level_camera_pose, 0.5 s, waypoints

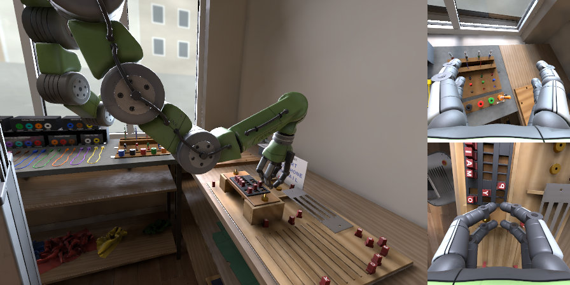R 205 298 606, -8 98 15, 89 0 46, 5, tips 18 -11 146, 18 10 146, -18 10 146, -18 -10 146. L -396 73 1200, 10 62 78, 96 -26 8, 126, tips 18 74 147, 18 -74 147, -18 -74 147, -18 74 147. Base. Camera 425, 1 27 96, 100 -5 0
R551575402492598515589500546005t500500500i500500500m500500500r500500500 L401518550510562578596474508126t500500500i500500500m500500500r500500500 B500500500

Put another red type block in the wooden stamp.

R547575379496598517597500524022t500492500i500509501m500510501r500490500
